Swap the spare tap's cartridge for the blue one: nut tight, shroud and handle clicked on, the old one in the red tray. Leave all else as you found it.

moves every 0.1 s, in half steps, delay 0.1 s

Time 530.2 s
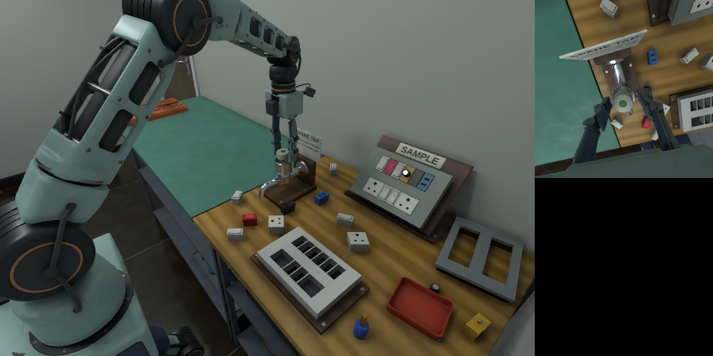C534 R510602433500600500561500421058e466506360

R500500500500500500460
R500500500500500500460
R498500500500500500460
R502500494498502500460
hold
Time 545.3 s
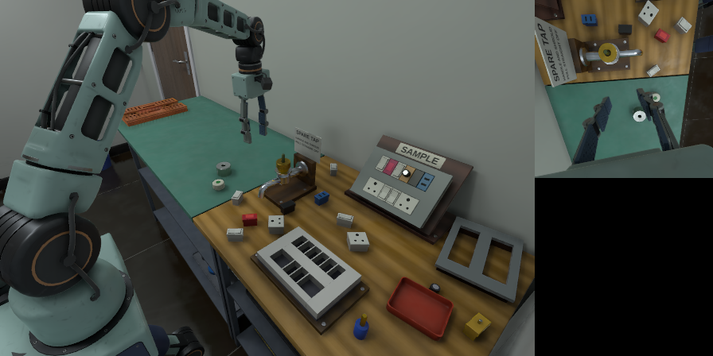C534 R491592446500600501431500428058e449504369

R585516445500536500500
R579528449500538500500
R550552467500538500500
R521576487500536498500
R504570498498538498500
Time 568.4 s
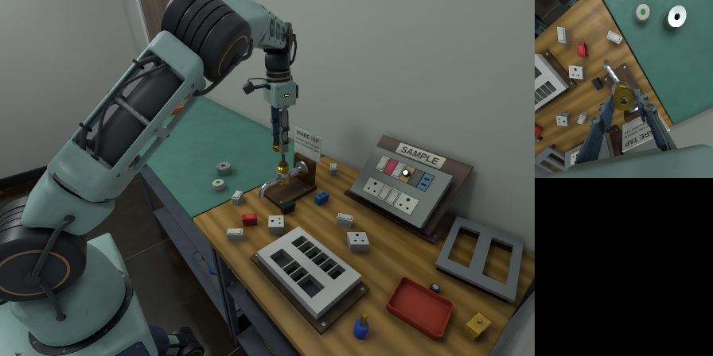C534 R506594436500600500468500595042e480512352

R439492550500538500500
R437500552500538500500
R439510552502536500500
R445526549502536500500
R453544541502538500500
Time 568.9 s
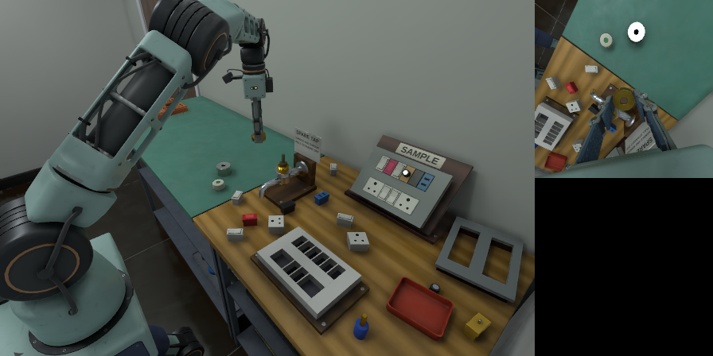C534 R489594450500600500504500600042e472513364

R462558534502538500500
R470566524502538500500
R481574517502538500500
R487578511500536500500
R492580508500536500500e505530520
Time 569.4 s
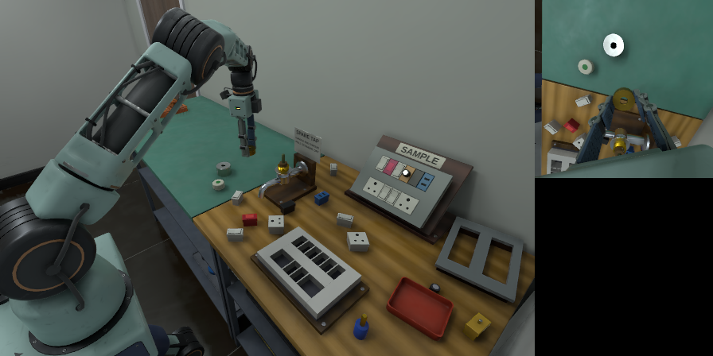C534 R480612458500600500540500592042e468519372

R496578504502538500500e507528516
R498574502502538500500e503526516
R500568502502536500500
R500552502500528500500
R500536500500520500500
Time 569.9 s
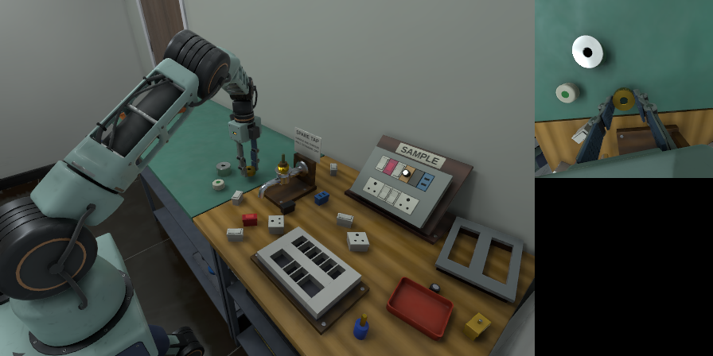C534 R479633458500600500569500573042e469527378

R500522498
R500514500
R500506500500500500500
R500504500
hold
hold
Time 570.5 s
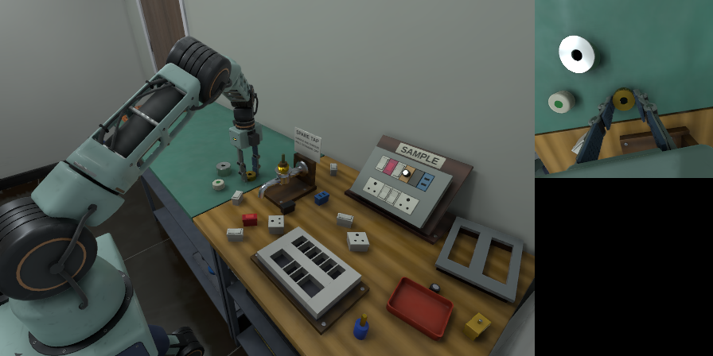C534 R479637458500600500573500568042e469530380

R500500500
hold
hold
hold
R500500500500500500517
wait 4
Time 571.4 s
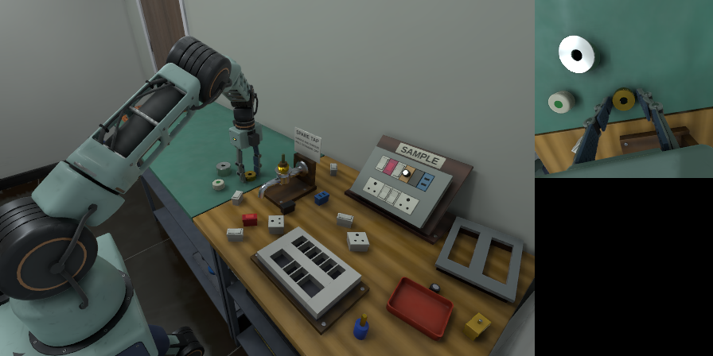C534 R480637458500600500573500568060e469530379

hold
R500490500500502500500
R500474500500506500500
R500454500500518500500
R500438500500532500471
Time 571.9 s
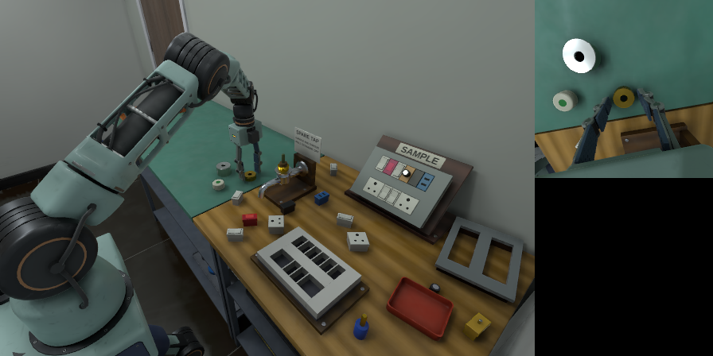C534 R479633458500600500576500565060e468528379

R500424498500538500500
R502418496500538500500
R506418492500538500500
R511420491500538500500
R517420485500538500500
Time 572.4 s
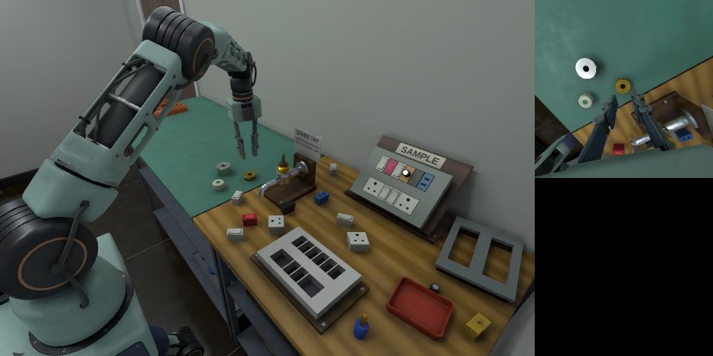C534 R481612457500600500594500534031e464518375

R525424479500538500500
R536434470500538500500
R544446463500538500500
R553464455498538500500
R559482449498538502500
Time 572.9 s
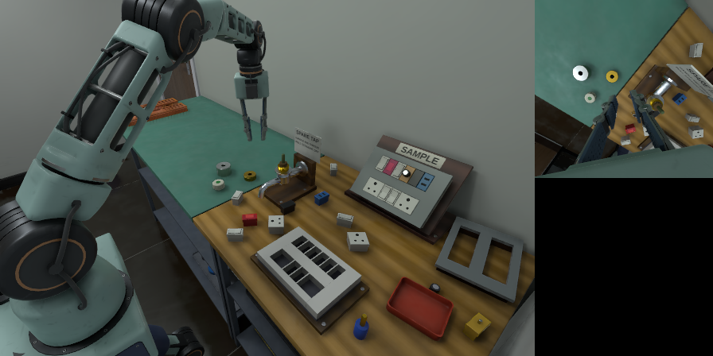C534 R490594450500600501600500498031e462509367

R563498448500538500500
R563506446500538500500
R559518449500538500500
R553532457500538500500
R534546474500536500500
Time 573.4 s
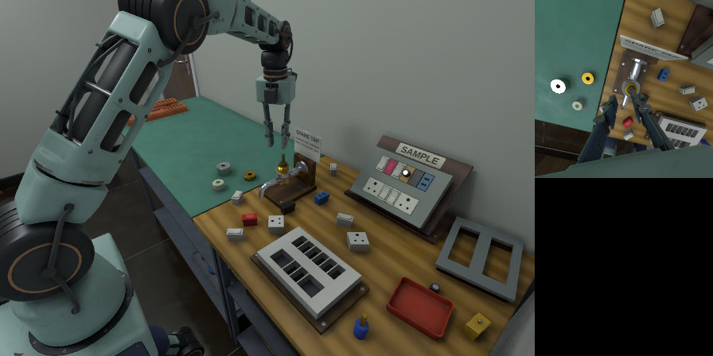C534 R506595435500600500593500462031e466505359

R511554491500538500500
R500546500500538500500
R500532500500534498500e504508508
R500514500500520498500
hold
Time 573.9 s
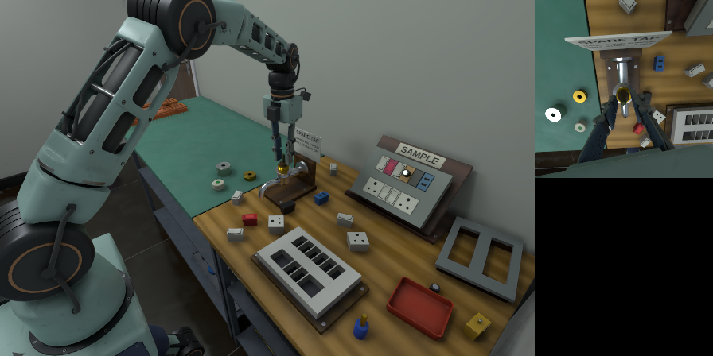C534 R509606433500600500575500434031e468507360

hold
R500500500500500500470
hold
hold
hold
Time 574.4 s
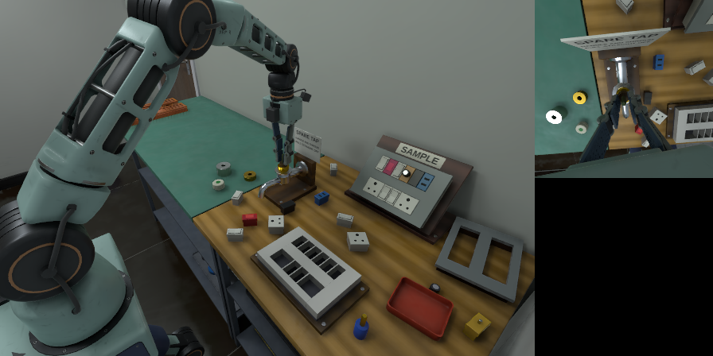C534 R509607433500600500574500433013e468507360

hold
hold
hold
hold
R502490500
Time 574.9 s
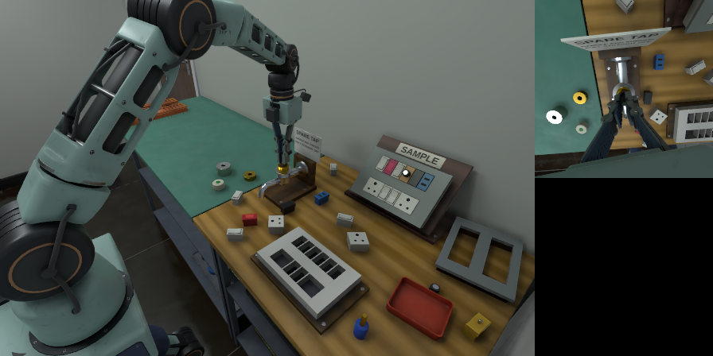C534 R509607433500600500574500433008e468508360

R502482500
R500472500
R500464500
R500454500
R500452500
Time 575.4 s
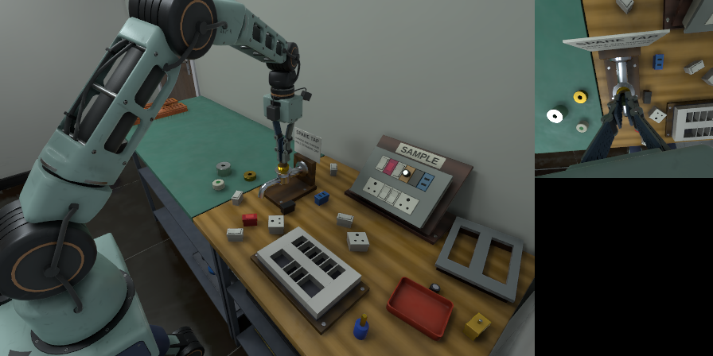C534 R509605433499600499574500433008e468507360

R500438500
R500440498
R498462496
hold
R498528500
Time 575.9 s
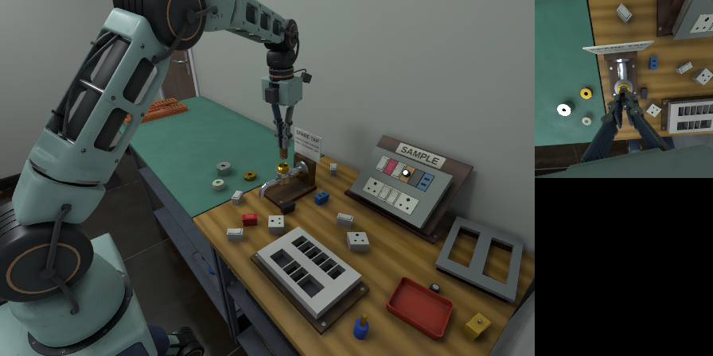C534 R509594433501600501574500433008e466504358

R498522498
hold
R502498496
R509488487500502500500
R518478473500504500500
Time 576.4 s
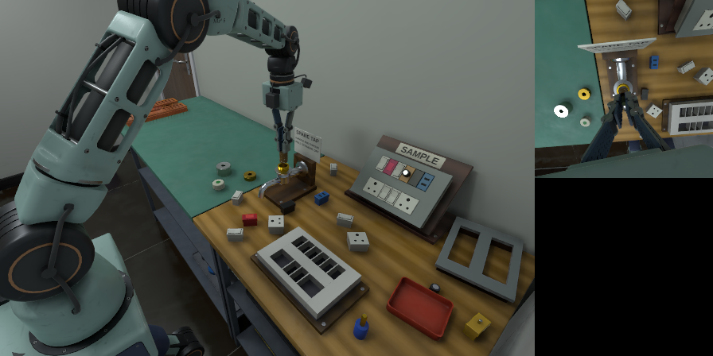C534 R510597433500600500574500433008e466505359

R533476446500504502500
R547484423500504502500
R556492409
R558498407498504500500
R558500407
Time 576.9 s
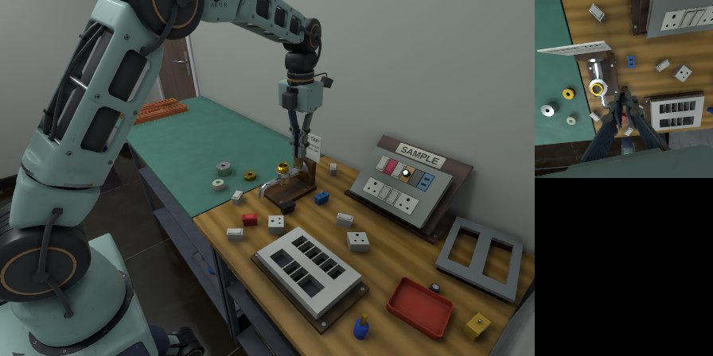C534 R521592414500600501572501430008e467500349

R560500407498504500500
R558500407500504500500
R558500407500504500500
R558500405498504500500
R558500407498504500500
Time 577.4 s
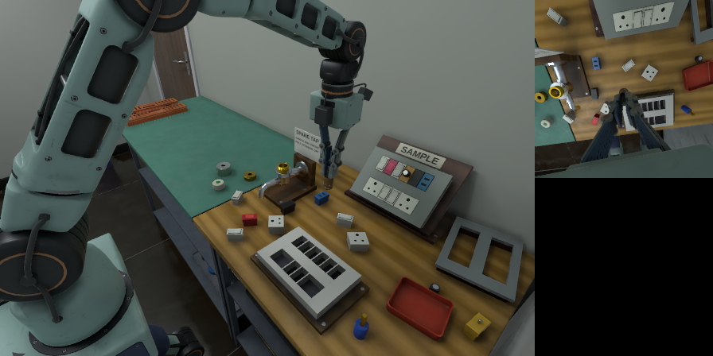C534 R537592388500600500569500428008e470497337

R558498409498504500500
R558500407498504500500
R558500409500504500500e524508461
R560500409500504498500
R558500407500504498500
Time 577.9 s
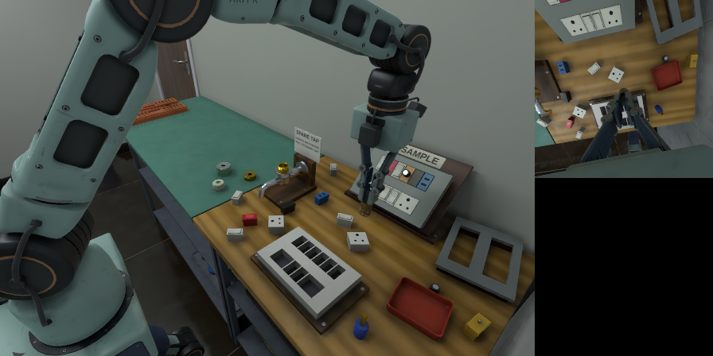C534 R553592363500600500566500425008e475498328

R558504409
R558514409498504500500
R553528415498504500500
R549552427500504498500
R540574438500504498500
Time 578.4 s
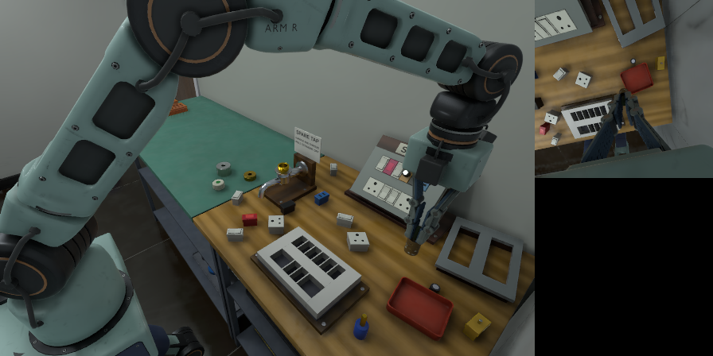C534 R568597338500600500564500423008e484504319

R526592462
R515600481498504498500
R504594492
R500578500
R500552502
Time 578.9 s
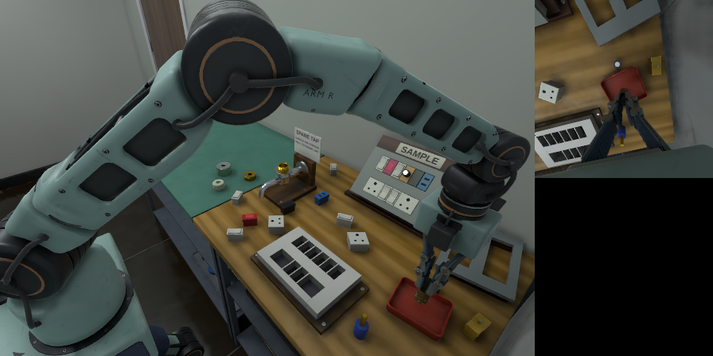C534 R573622330500600499561499421008e493514316

R500530502
R500512500
hold
hold
R500502500502500502517
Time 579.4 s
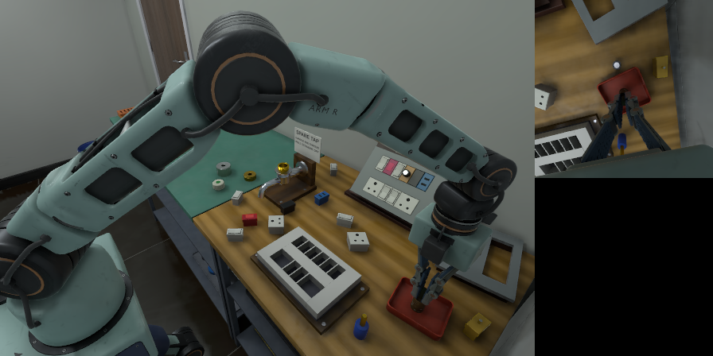C534 R573628330501600500561499421008e495517317

hold
hold
hold
hold
hold
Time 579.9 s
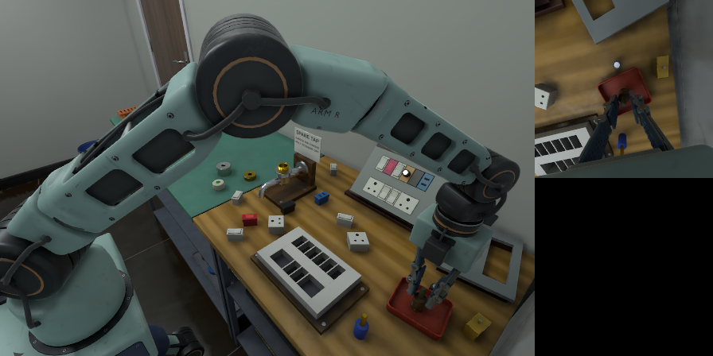C534 R573628330500600501561501421025e496518316

hold
hold
R500484500498500500509
R498464500
R490444497
R478436493
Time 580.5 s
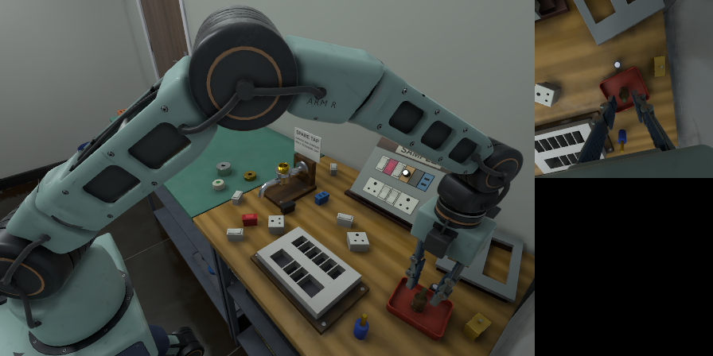C534 R573623330500600500561500421034e495516317

R453448481
R427470474
R414488469
R412498469
R418508469
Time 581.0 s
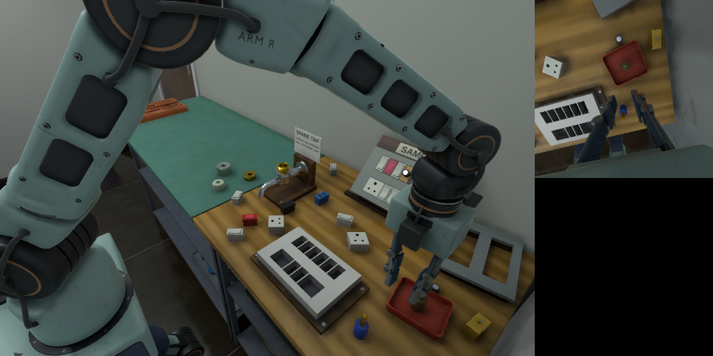C534 R556613324501600500561499421034e481501313

R428516472
R449522481e477486485
R471524490e495498488
R490516495e502502496
R498506500
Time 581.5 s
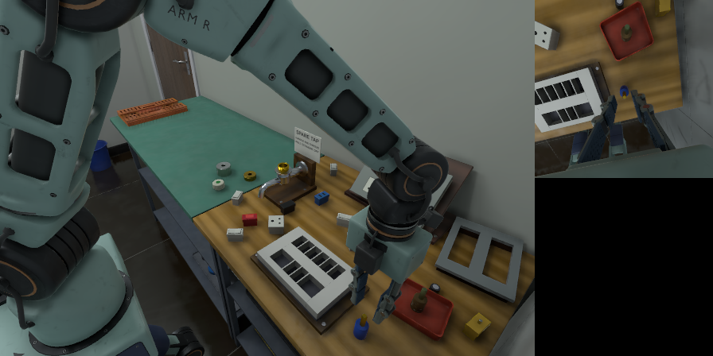C534 R541618319500600500561500421034e471494310

hold
hold
R500512498
R498524496
R498534496
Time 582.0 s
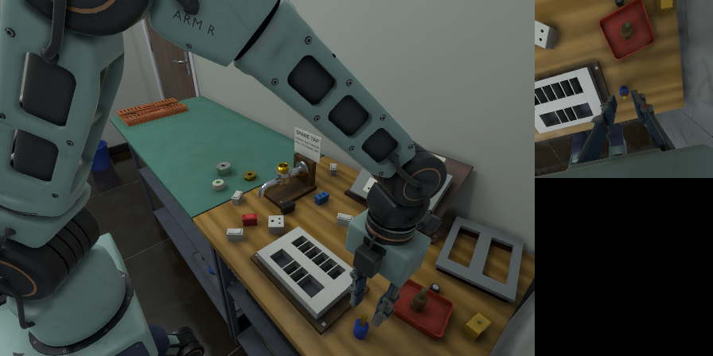C534 R541620319500600500561500421034e472494310

R500540498
R500536500
R500524500
R498512500
hold
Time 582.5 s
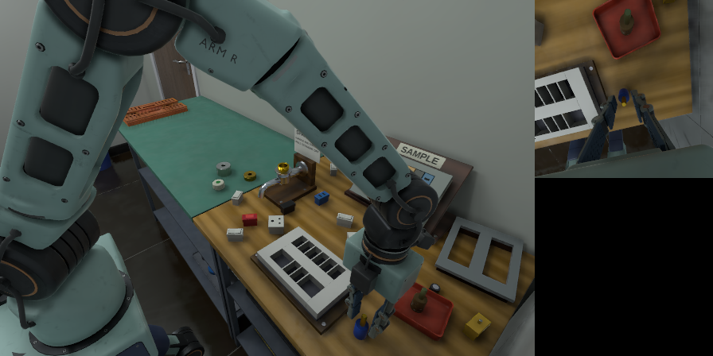C534 R541628318500600500561500421034e477498310

hold
R500498500502500500466
hold
hold
hold
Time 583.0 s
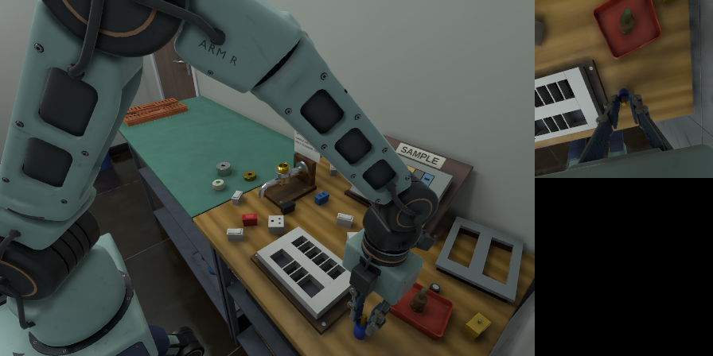C534 R541628318500600500561501421016e477498309

hold
hold
hold
hold
hold
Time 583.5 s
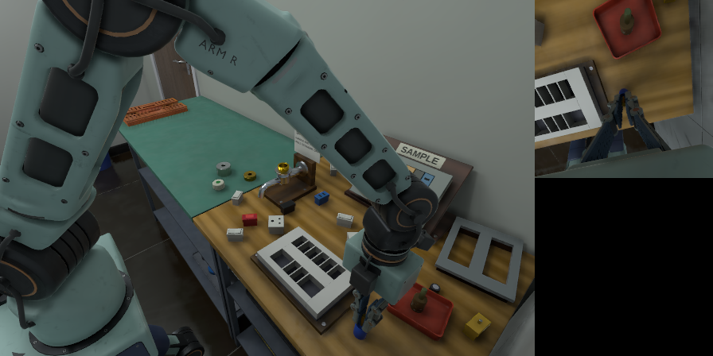C534 R541628319500600500561501421008e477498309

hold
R500480500
R500458500
R500430500
R500410504
R495398514
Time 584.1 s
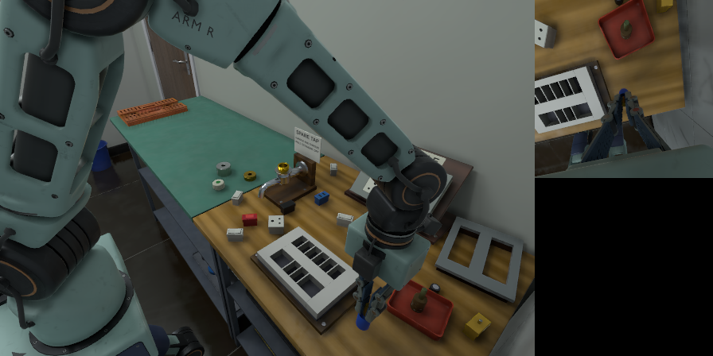C534 R541617319500600500561500421008e472494309

R490402525
R485414547
R480432569
R477458587
R474482597500502500500
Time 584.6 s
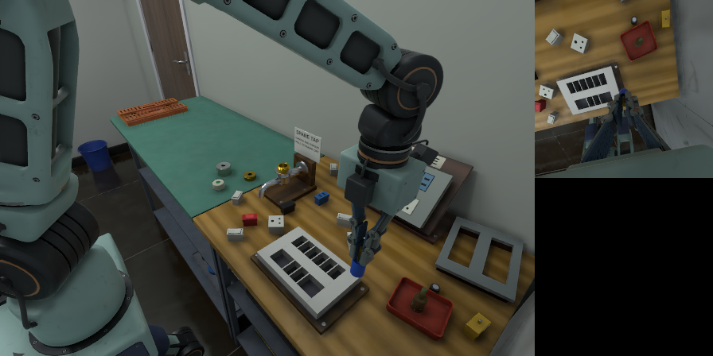C534 R537594331500600500561500421008e459487313

R472496600
R472498600
R472500600
R472502600
R472500602
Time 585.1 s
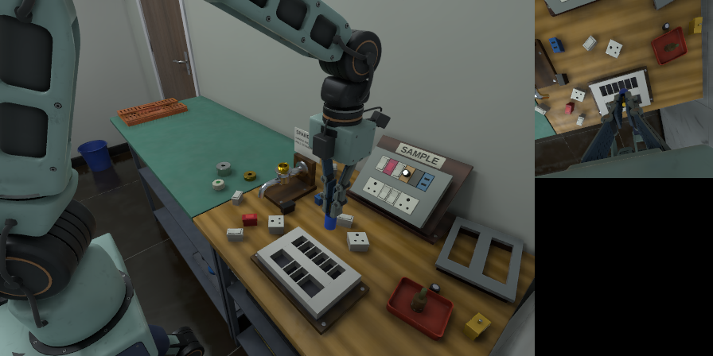C534 R530592359500600500561500420008e457487321

R472500602
R472500602
R472500600
R472500598
R472500600
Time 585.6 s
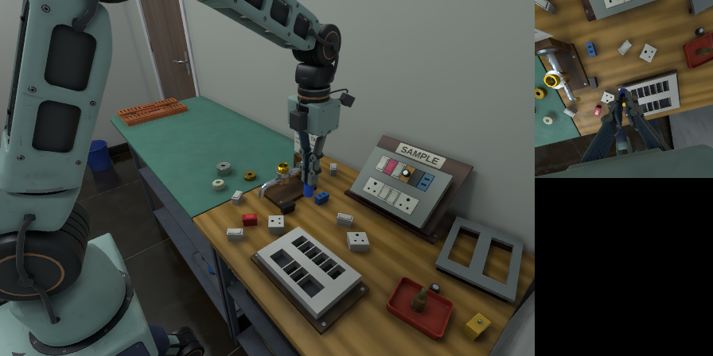C534 R522592387500600499561500420008e460490331

R472500602
R472500602
R472500600
R472502600e517532553
R472510596e517536555
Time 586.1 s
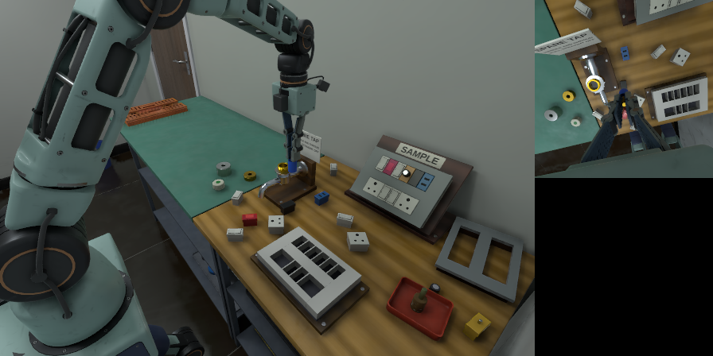C534 R514592416500600499561500420008e464496345

R474518591e511538555
R482526565
R490528533
R497518512
hold
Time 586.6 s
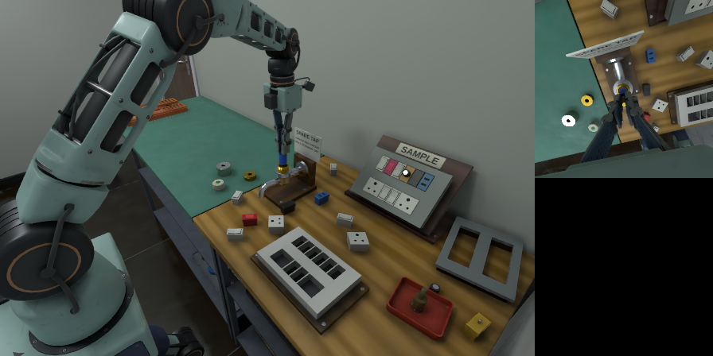C534 R509598433500600499561500420008e468506358

hold
R500500500
hold
R500502500
R500506500
R500508500
R500510500
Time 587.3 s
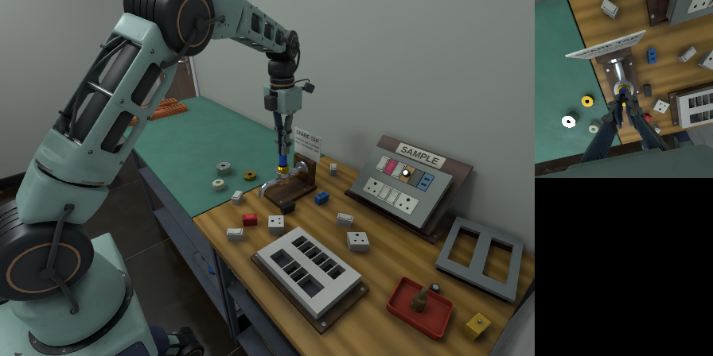C534 R509600433500600500561500420008e468506359

R500510500
R500510500
R500512500
R500516500
R500520500
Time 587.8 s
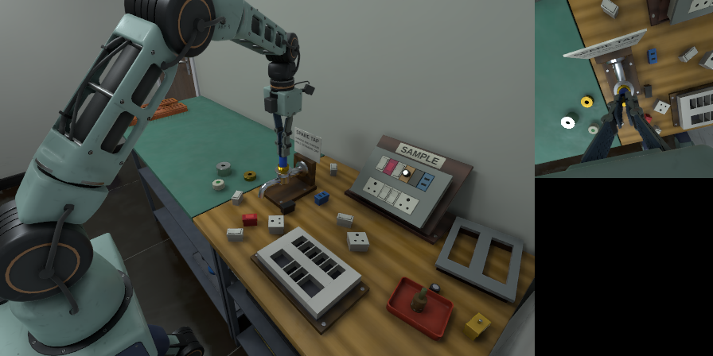C534 R509601433500600500561500420008e468506359

R500520500
R500522500
R500526500
R500528500
R500530500
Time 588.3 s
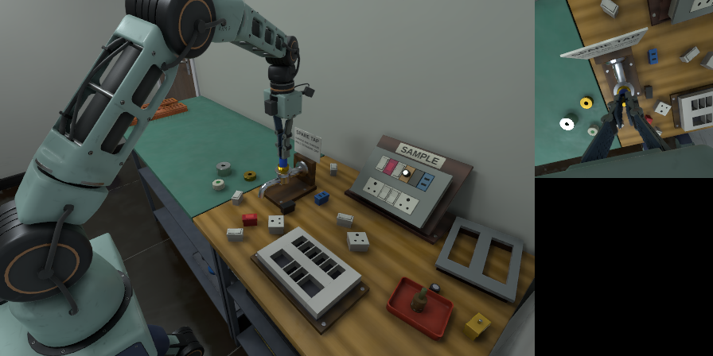C534 R509602433500600501561500420008e468507359

R500532500
R500534500
R500534500
R500532500
R500532500
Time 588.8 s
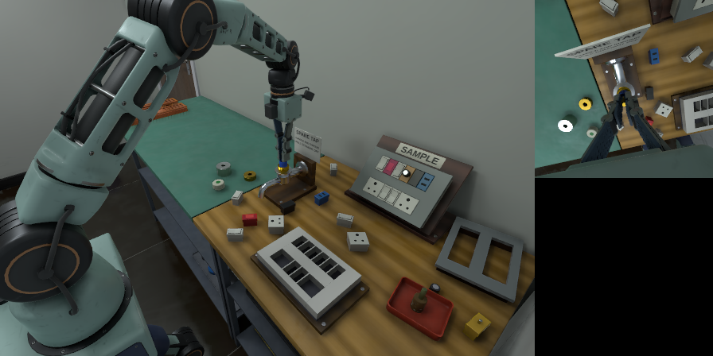C534 R509605433500600501561500420008e469508360

R500532500
R500530500
hold
hold
hold
R500512500
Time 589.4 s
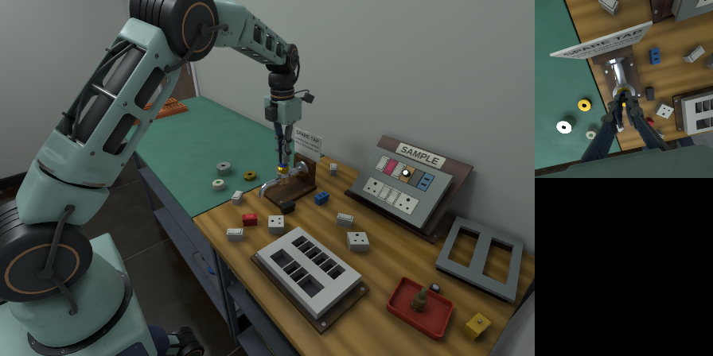C534 R509607433500600501561500420008e469508360

R498502498498500500517
R498500498
hold
hold
hold
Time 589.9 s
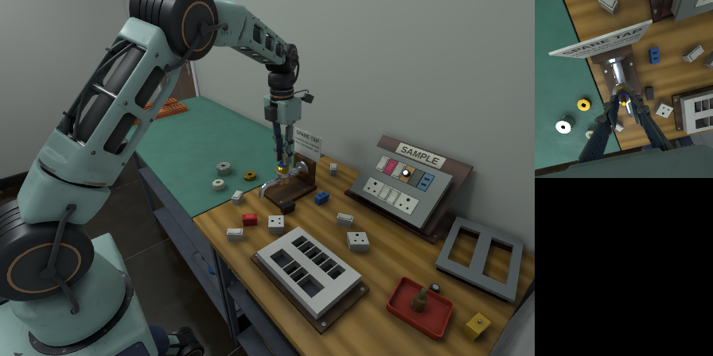C534 R509606433500600500561500420025e469508360

hold
R500490500500484500500
R500478500500468500538
R500464500500464500500
R498456502500464500500
R485454513500464500500
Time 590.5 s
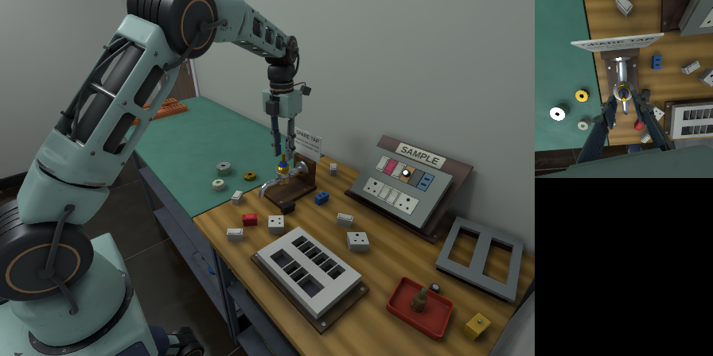C534 R509601433500600500577500436040e469507359

R470460524500464500500
R458474538500464500500
R451486541498464500500
R447494545498464500500
R449500545500466500500
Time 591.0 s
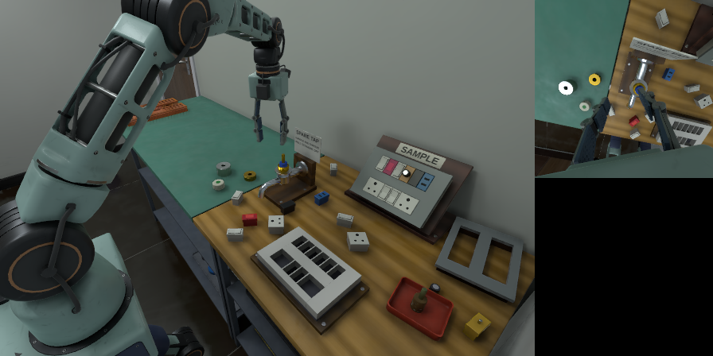C534 R499593442500600500594500466063e466506361

R447508543500466500500
R451518541500464500500
R458530538500464500500
R462544534500464502500
R470554526502464500500
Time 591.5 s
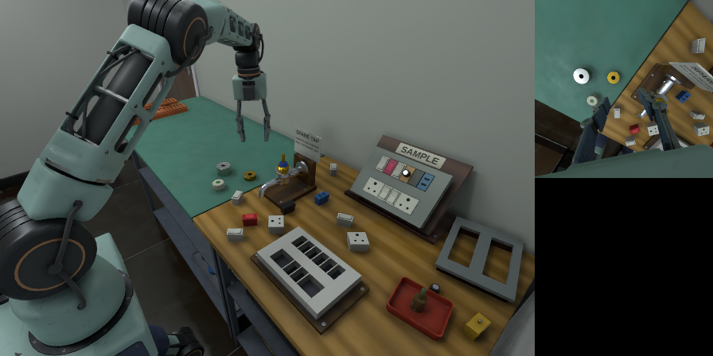C534 R486598453500600499600500500063e463511369

R477560519502464500500e513526515
R481564515500464500500
R489566511500466500500
R492566508500464500500
R494566506500464500500
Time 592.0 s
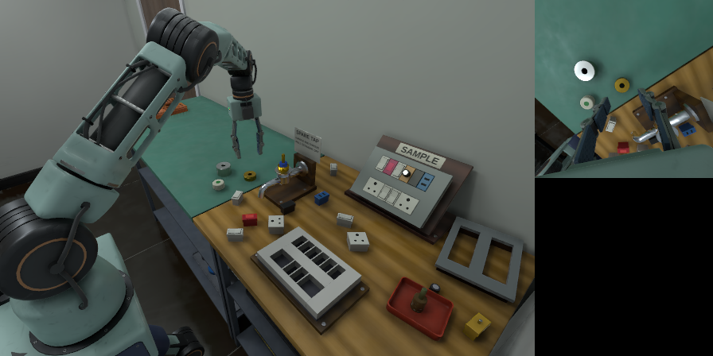C534 R480615458500600500594500534063e466519374

R496560504500464500500
R498550502500464500500
R500536500502466500500
R500526502502468500500
R500514500500480500500
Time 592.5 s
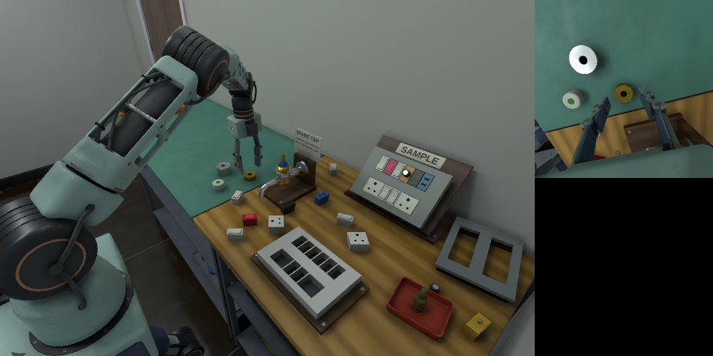C534 R480628458500600500577500563063e469526377

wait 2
R500498500500500500500
hold
R500502500
R500516500
R500530500
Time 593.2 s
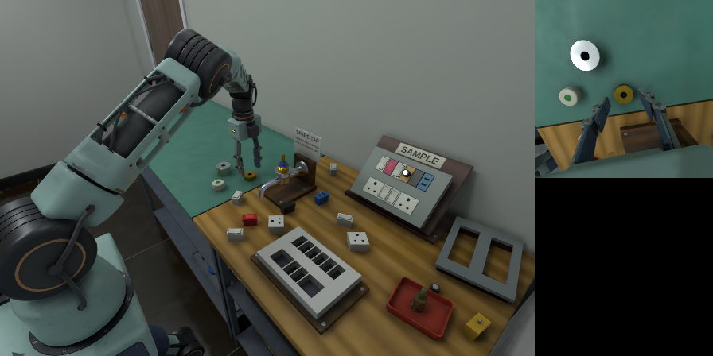C534 R480630458500600500573500568063e470527377

R500534502
R500532500
R500520500
hold
hold
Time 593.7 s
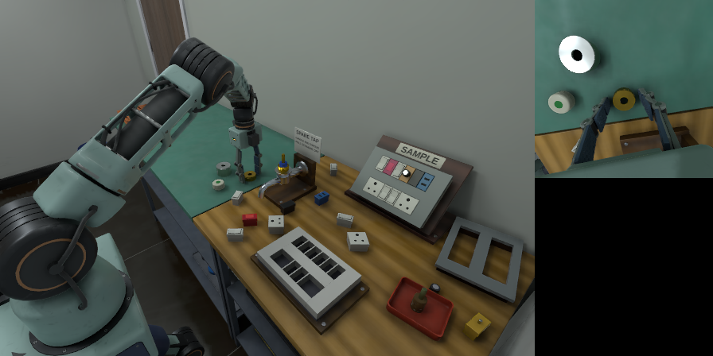C534 R479637458500600500573500568063e470530379

R500500498500500500460
R500500500500500500460
R500500500500500500460
R500500500500500500460
R500500500500500500490
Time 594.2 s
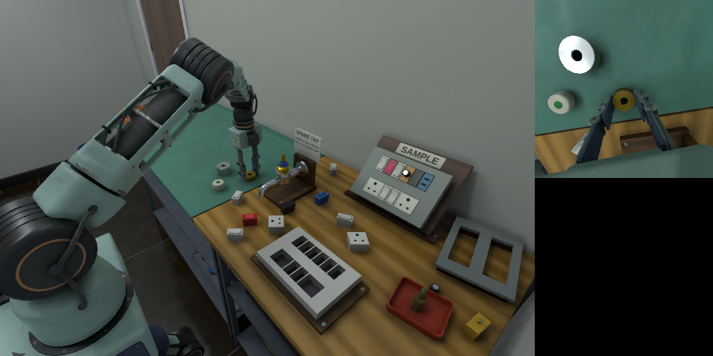C534 R479637458500600500573500568043e470530379

R500500500500500500490
R500500500500500500490
hold
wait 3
R500488500500498500500
R500474500500494500500
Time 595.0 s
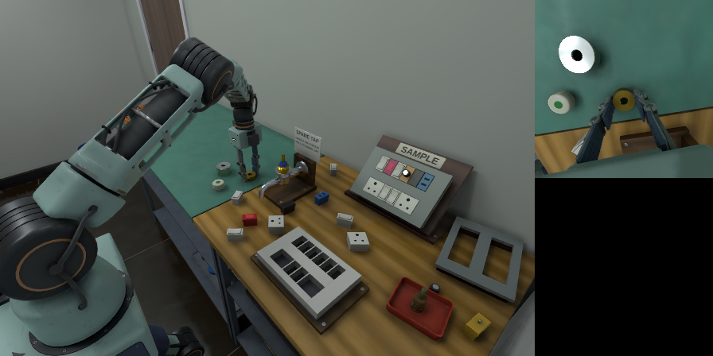C534 R479637458500600500573500568042e470530379

R500454500500482500500
R500440500500468500500
R500430498498462500500
R502424496498462500500
R504422496500462500500
